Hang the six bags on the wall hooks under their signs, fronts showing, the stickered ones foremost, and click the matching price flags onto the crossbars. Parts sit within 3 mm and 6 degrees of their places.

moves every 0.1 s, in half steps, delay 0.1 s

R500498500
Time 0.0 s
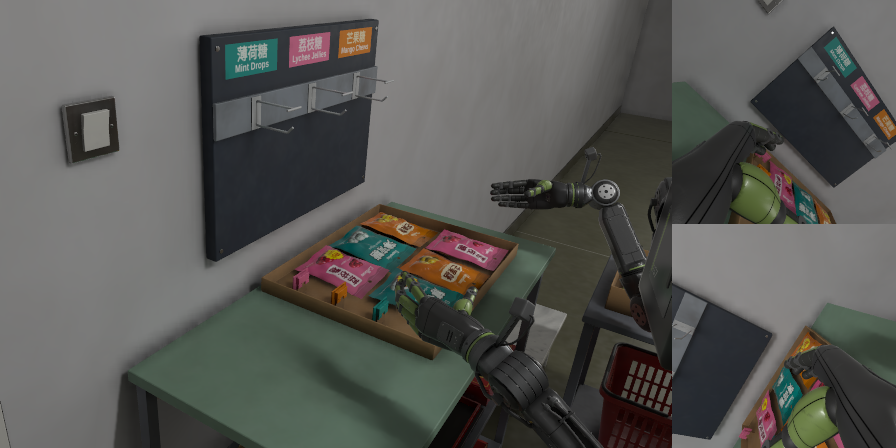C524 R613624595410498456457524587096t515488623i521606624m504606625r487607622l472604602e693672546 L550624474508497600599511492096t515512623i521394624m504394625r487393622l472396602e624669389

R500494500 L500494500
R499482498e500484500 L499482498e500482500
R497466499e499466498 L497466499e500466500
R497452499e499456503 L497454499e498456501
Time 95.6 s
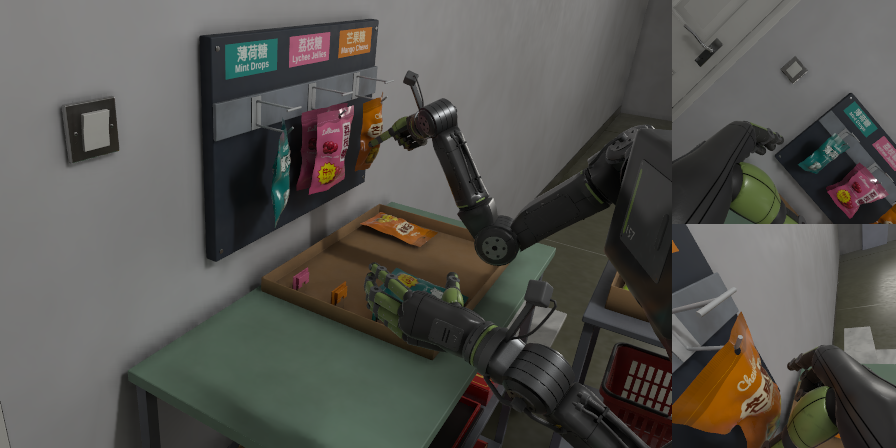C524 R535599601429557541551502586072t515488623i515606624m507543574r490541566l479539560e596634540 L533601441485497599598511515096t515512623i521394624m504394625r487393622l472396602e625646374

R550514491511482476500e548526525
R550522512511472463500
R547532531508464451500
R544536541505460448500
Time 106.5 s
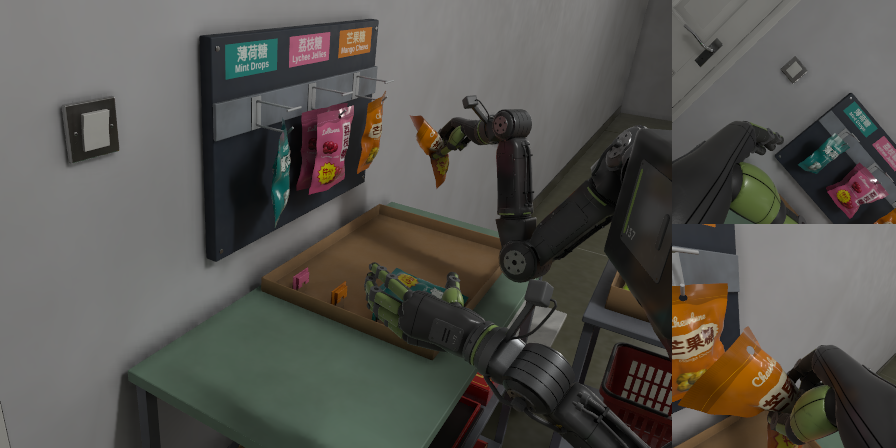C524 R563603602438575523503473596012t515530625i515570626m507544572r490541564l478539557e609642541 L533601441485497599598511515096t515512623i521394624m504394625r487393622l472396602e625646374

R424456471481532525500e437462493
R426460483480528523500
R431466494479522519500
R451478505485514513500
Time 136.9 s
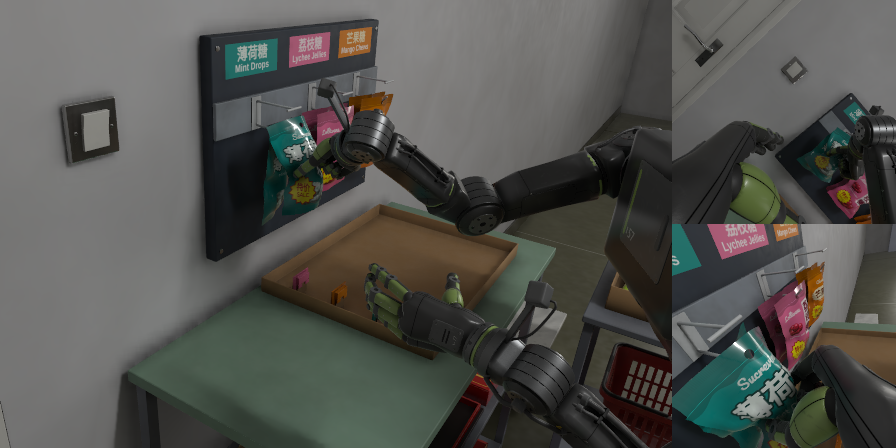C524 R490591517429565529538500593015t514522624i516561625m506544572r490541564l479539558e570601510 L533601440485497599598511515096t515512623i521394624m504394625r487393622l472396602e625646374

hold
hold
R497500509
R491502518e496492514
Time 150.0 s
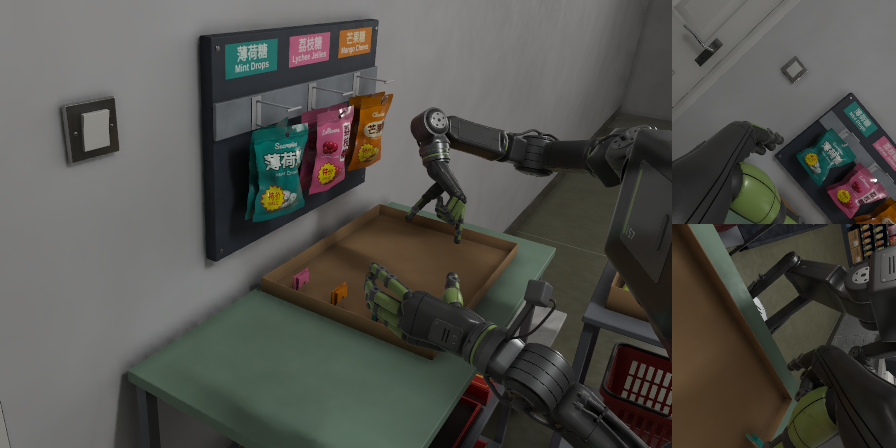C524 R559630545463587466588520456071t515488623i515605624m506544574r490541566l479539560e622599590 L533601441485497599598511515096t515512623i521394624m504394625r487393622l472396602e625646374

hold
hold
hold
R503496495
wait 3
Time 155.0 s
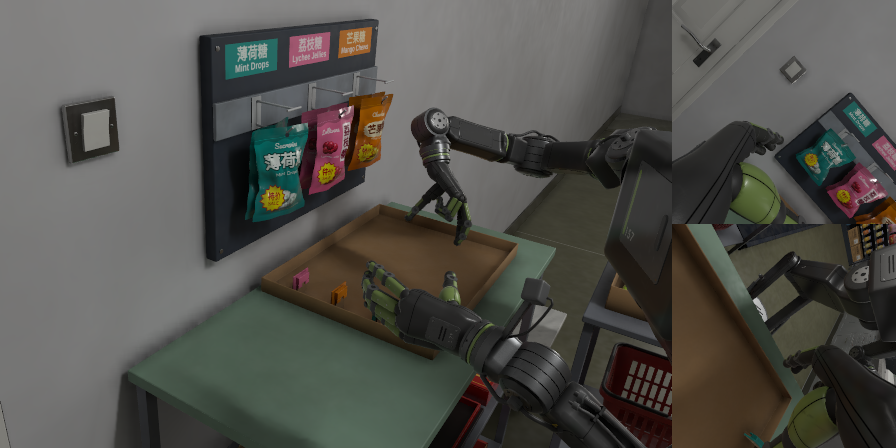C524 R558630541462586467587521455096t515488623i523606624m506606625r490541566l479539560e620599584 L530600438487498599599511513096t515512623i521394624m504394625r487393622l472396602e619646368

B525547483
B525547483
B522541484
B516531488
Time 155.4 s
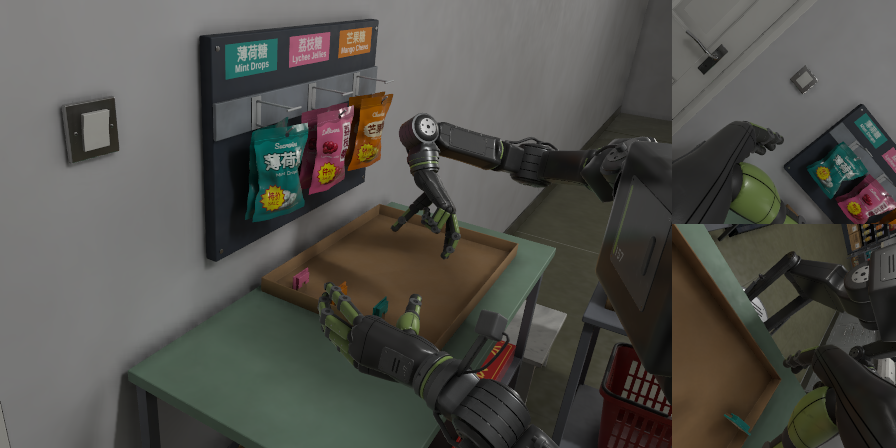C524 R548629524461587470584521450096t515488623i523606624m506606625r490541566l479539560e614599567 L514601423492497600599510508096t515512623i521394624m504394625r487393622l472396602e602646351

B509517494
hold
hold
hold
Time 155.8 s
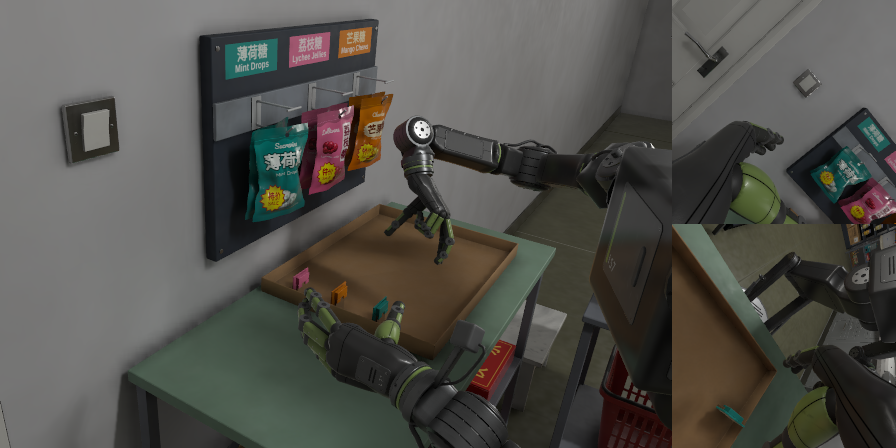C524 R546629522461587470584521449096t515488623i523606624m506606625r490541566l479539560e613598563 L512601421493497600599511507096t515512623i521394624m504394625r487393622l472396602e598646347

hold
hold
hold
hold
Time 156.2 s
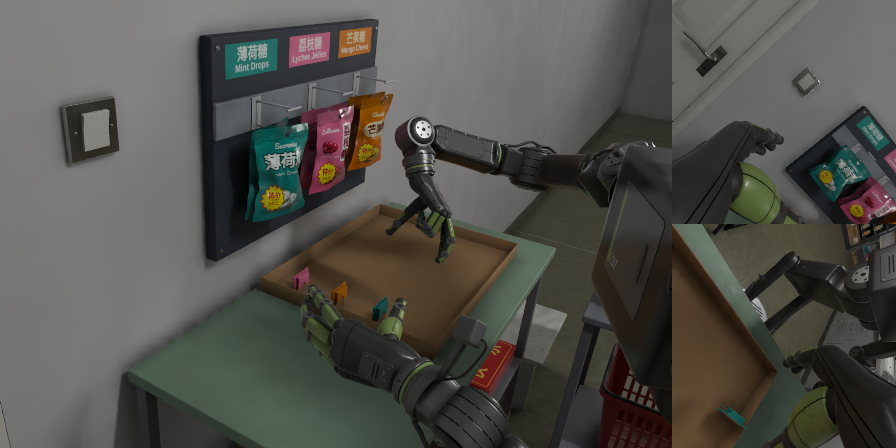C524 R547630523460587470584521449096t515488623i523606624m506606625r490541566l479539560e612599563 L512601421493497600599511507096t515512623i521394624m504394625r487393622l472396602e598646348

hold
hold
R497502497t500503501i500497501m500496500 L502498499
R491508490t500509501i500491501m500494500
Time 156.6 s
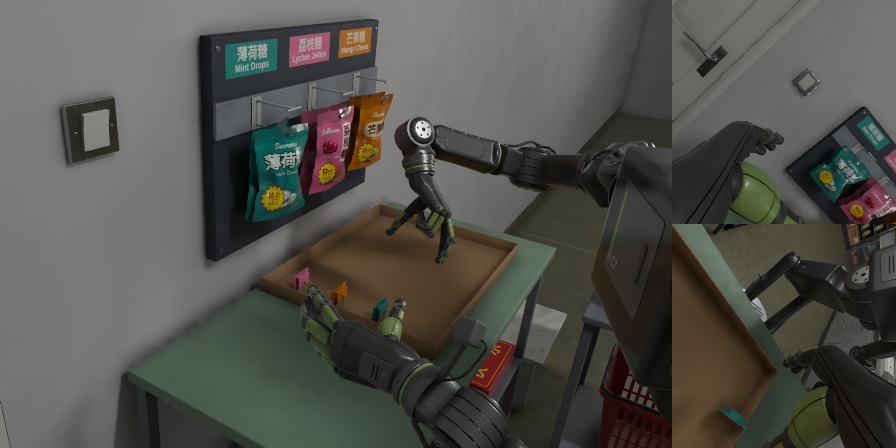C524 R547630523460587470584521449096t515488623i523606624m506606625r490541566l479539560e612599563 L512601421493497600599511507096t515512623i521394624m504394625r487393622l472396602e598646348

R483516486499502503500
R481520485t500512500i500489500m500490500
R479522486499502503500t500505500i500495500m500488500
R476520484t500510500i500490500m500488500
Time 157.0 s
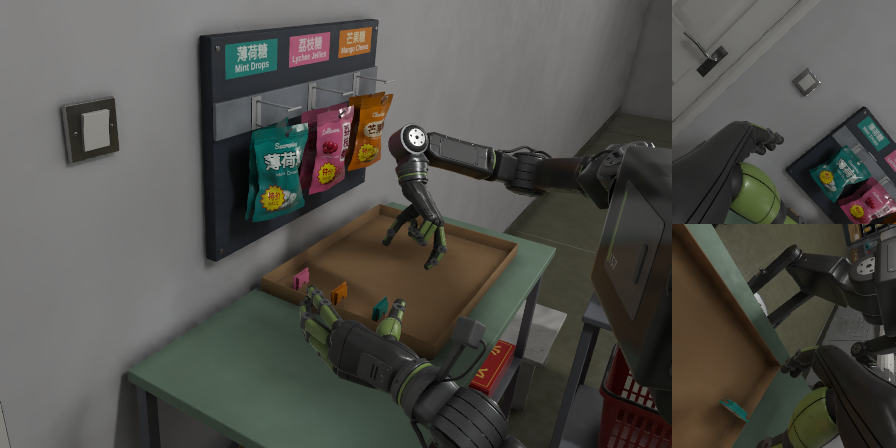C524 R542634520459586469583521448077t515501624i523592625m506594625r490541566l479539560e609602561 L512601421493497600599511507096t515512623i521394624m504394625r487393622l472396602e598646348

R476524482i500489500m500488500
R475526481500500500500t500512500i500488500m500488500
R478528482t500512500i500488500m500488500
R478528484502498499500t500511500i500488500m500488500
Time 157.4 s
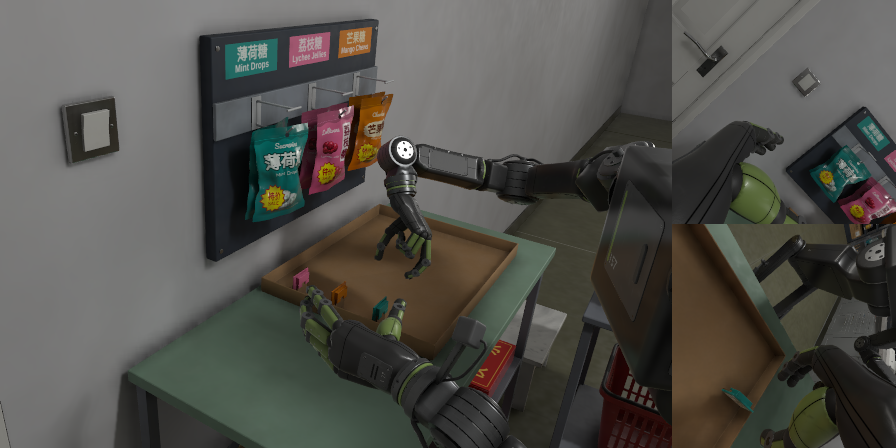C524 R536640516459586469583521448050t515513624i523579625m506579625r490541566l479539560e604606558 L512601421493497600599511507096t515512623i521394624m504394625r487393622l472396602e598646348

R483534486t500510500i500490500m500490500
R488540489502498499500t500508500i500495500m500495500
R494538494t501500500
R499532498t501506499i500495499m500495499r500500499l500500499
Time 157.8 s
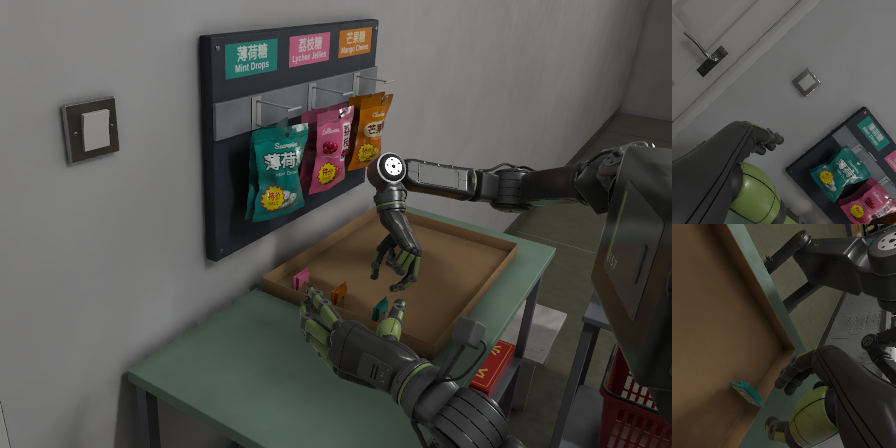C524 R533649514460586469584521449032t515523624i523570625m506570625r490541566l479539560e600610555 L512601421493497600599511507096t515512623i521394624m504394625r487393622l472396602e598646348

R502518499t500502500i500498500m500499500r500499500l501500500
Rt500510498i500496499m500496499r500500498l500500499
Rt500502500i501500500m500499500r500500501l500500501
R502498499t500499500i500502500m500501500
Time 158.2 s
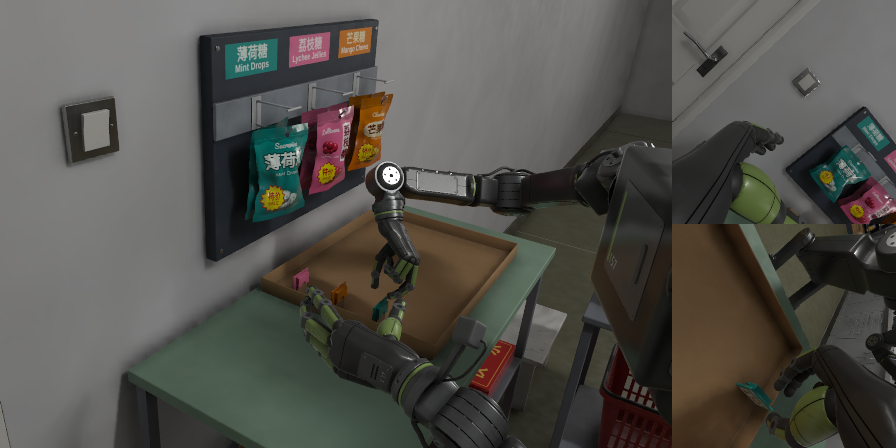C524 R533651514460586469584521449023t515528623i523566625m506567625r490540565l479539559e601611555 L512601421493497600599511507096t515512623i521394624m504394625r487393622l472396602e598646348

R502500499
R502508499
R503518497500498500500
R505528496
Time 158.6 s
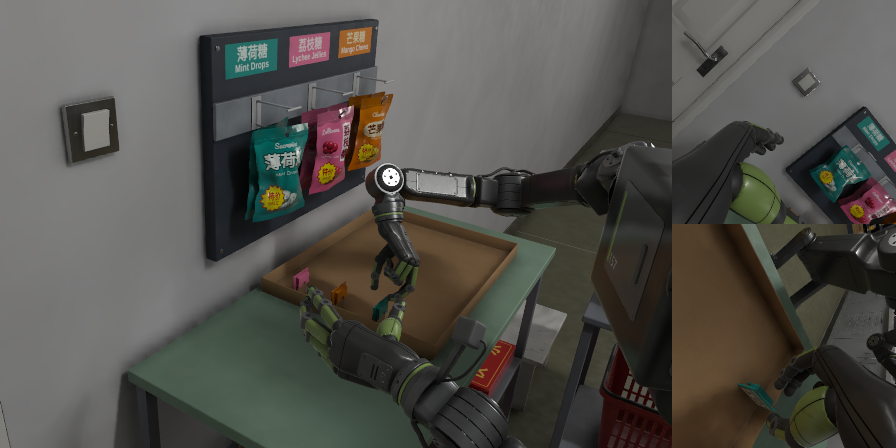C524 R533654514460586469584521450027t515526624i523568625m506568625r490540566l478539560e601612554 L512601421493497600599511507096t515512623i521394624m504394625r487393622l472396602e598646348

R505534496502498499500
R503532497
R503526497
R502518499
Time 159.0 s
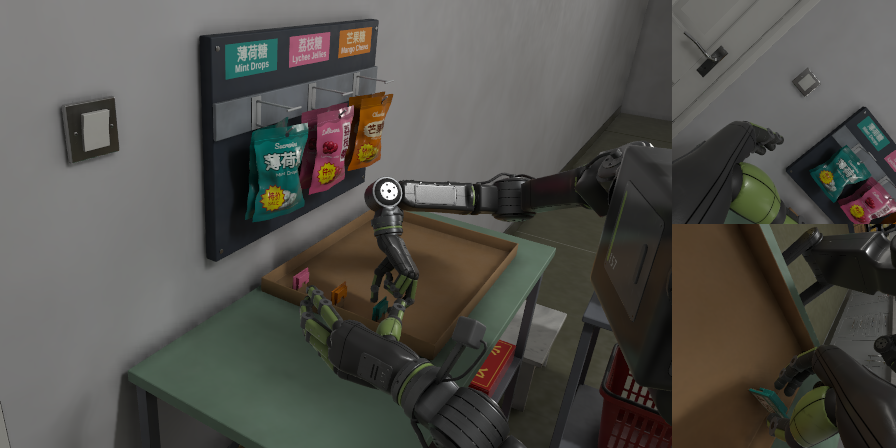C524 R533660513460587469584521451027t515526624i523568625m506568625r490540566l478539560e601613553 L512601421493497600599511507096t515512623i521394624m504394625r487393622l472396602e598646348

R502512499
R502506499
hold
hold
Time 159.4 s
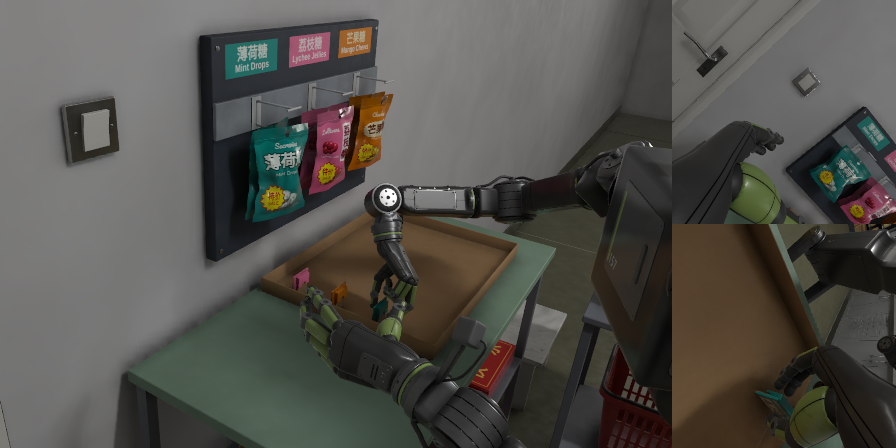C524 R533663513460586469584521451027t515526624i523568625m506568625r490540566l478539560e602615553 L512601421493497600599511507096t515512623i521394624m504394625r487393622l472396602e598646348

Rt500503500i500496500m500496500
hold
Rm500496500
Rt500503500i500496500m500496500
Rm500496500
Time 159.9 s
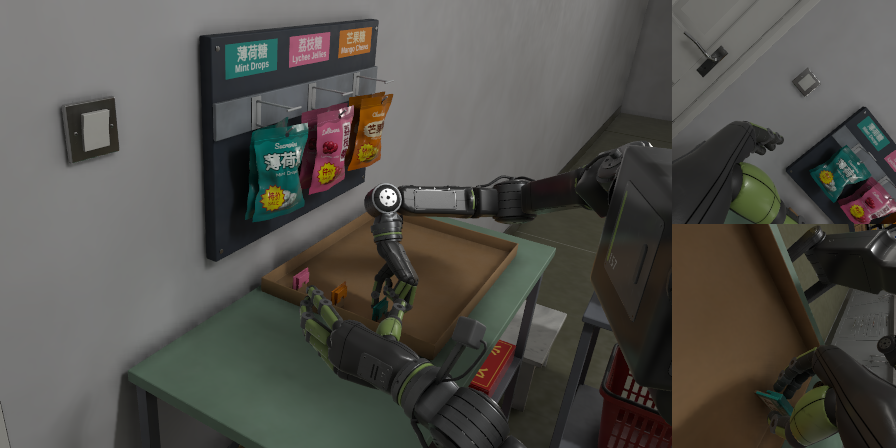C524 R533663513460586469584521451019t515529624i523564625m506563625r490540566l478539560e602615553 L512601421493497600599511507096t515512623i521394624m504394625r487393622l472396602e598646348

Ri500496500m500496500
Rt499503500i500496500m500496500
Ri500496500m500496500
Rt500503500i500496500m500496500
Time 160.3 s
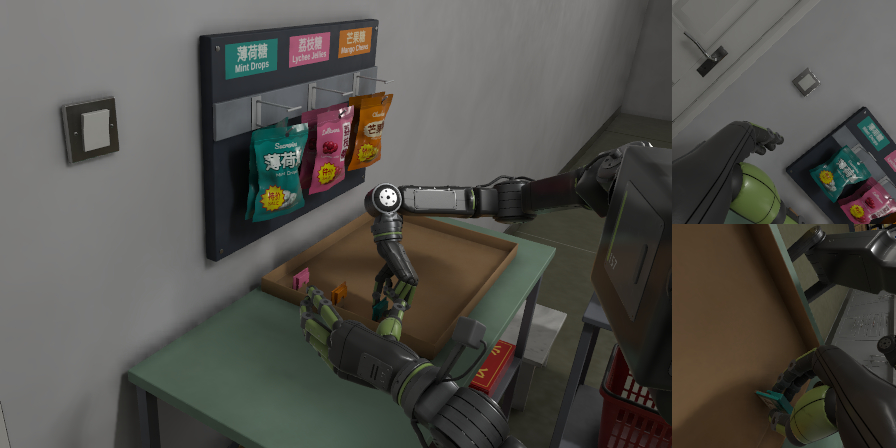C524 R533663513460586469584521451012t515532624i523560625m506559625r490540566l478539560e602615553 L512601421493497600599511507096t515512623i521394624m504394625r487393622l472396602e598646348

Rt500503500i500496500m500495500
Rt500498500m501500500
Rt501503499i500499499m500499499r500500499l500500499
Rt501508498i499498499m500498498r500500497l501500497
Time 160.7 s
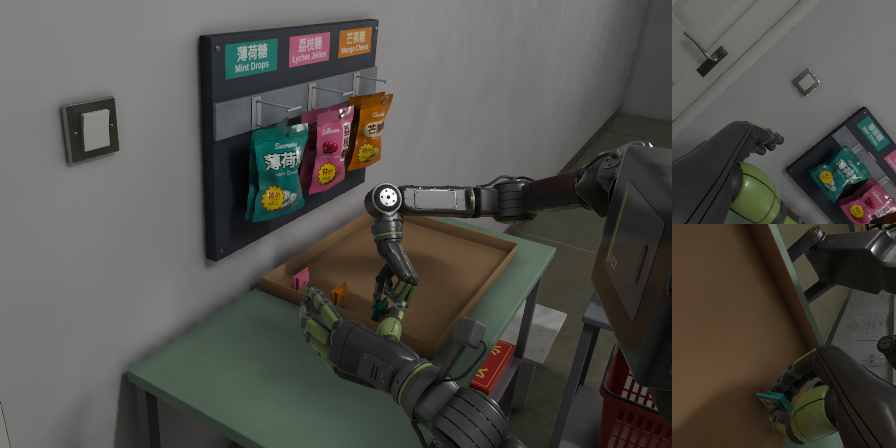C524 R533663513460586469584521451010t515531624i524557626m507556625r490540566l478539560e602615553 L512601421493497600599511507096t515512623i521394624m504394625r487393622l472396602e598646348

Rt501509498m499497498
Ri499497499m500496499r500500497l501501497
R501494497i500496498r500500497l501500497
R501488497l501500498
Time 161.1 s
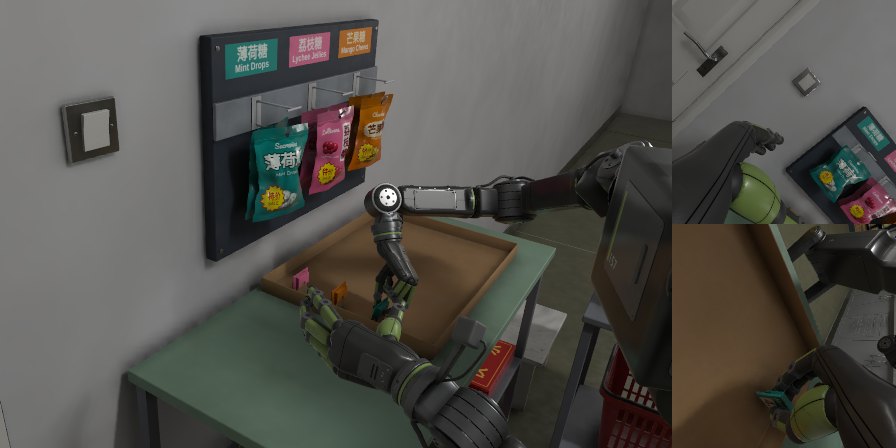C524 R533663514460587469584521451008t515534624i523557625m506556625r490540563l479539557e602615553 L512601421493497600599511507096t515512623i521394624m504394625r487393622l472396602e598646348

R502484499t500507498i500496499m499496498r500500497l500500498
R502480499l500500498
R501478497r499500497l500500498
R501478497
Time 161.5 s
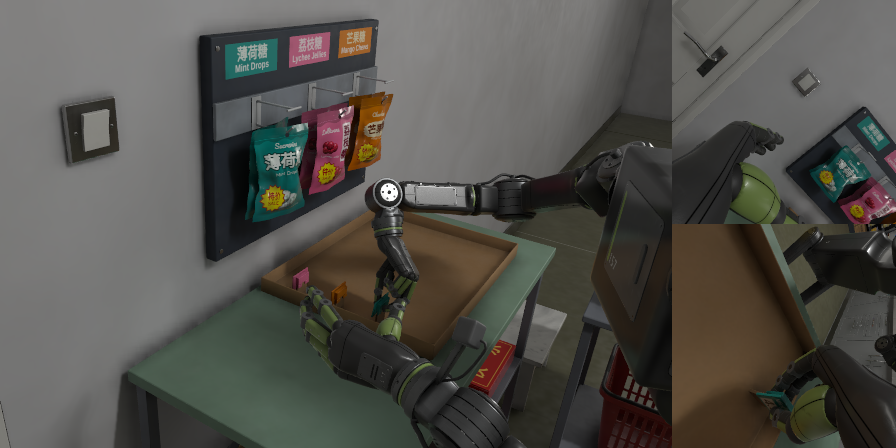C524 R533660513460586469584521451008t515534624i524557625m506556625r491540560l479539554e602614553 L512601421493497600599511507096t515512623i521394624m504394625r487393622l472396602e598646348

R502484499r500501498l500501498
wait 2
Rr499501499l500501499
R501496497t501513496i498494498m500493497r499502499l500501500
R501484497t504530486i497484493m499485491r500501501l500501501
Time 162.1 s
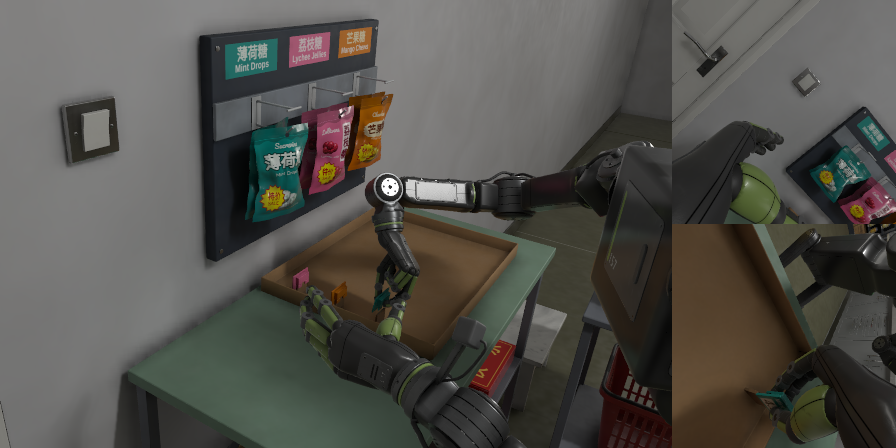C524 R533657514460587469584521451008t515534624i524557625m506556625r490541557l479540551e601613554 L512601421493497600599511507096t515512623i521394624m504394625r487393622l472396602e598646348

R499468498498504501500t507547470i495475486m498476484
R495446497495516497500t509552462i494471483m498473481r500501500
R490428495489532493500m499472481l500500499
R485416492483544486500i494471483r499501498e499478511
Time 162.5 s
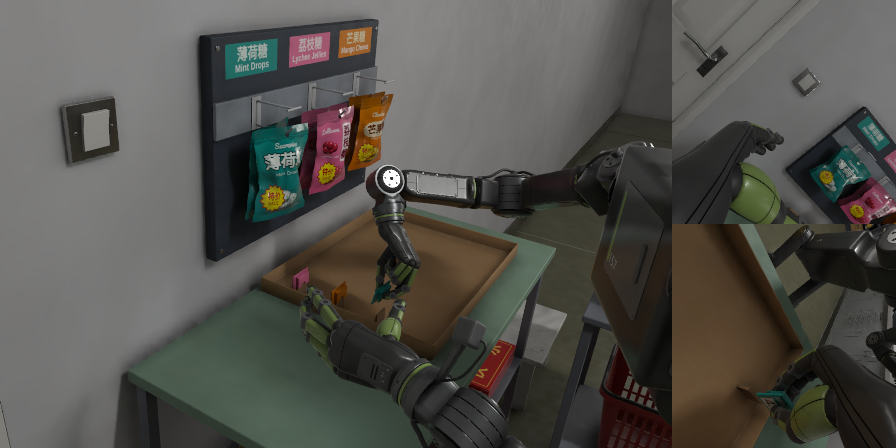C524 R533651513460586470582519446004t515536623i523556625m506555624r490542558l478541552e601611554 L512601421493497600599511507096t515512623i521394624m504394625r487393622l472396602e598646348

R482412489477552480500
R476406484475554474500r500500499
R474406483475554468500
R471402482475554462500
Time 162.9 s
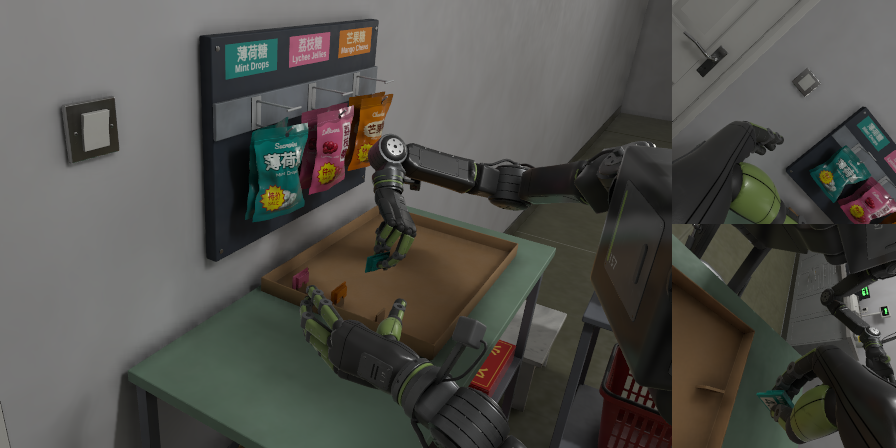C524 R528632511462588471558498418004t515537623i523556625m506556625r490543556l478541551e600607556 L512601421493497600599511507096t515512623i521394624m504394625r487393622l472396602e598646348

R469400480479554458500
R466398479484552457500
R466396479490552455500e455454491
R464394480496554455500e453438492
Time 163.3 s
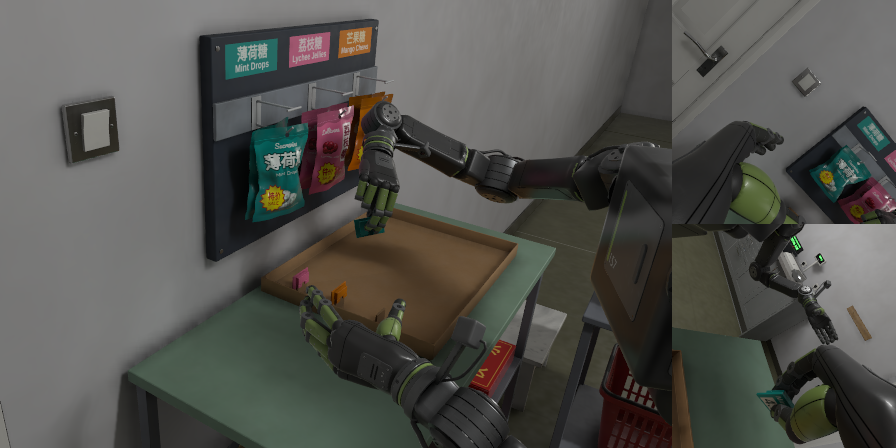C524 R521608507482594470511472405004t515537623i523556625m506556625r490543556l478541551e589598554 L512601421493497600599511507096t515512623i521394624m504394625r487393622l472396602e598646348

R463396482503556457500
R462406485511556461500
R461416489519558467500
R460424494525560473500
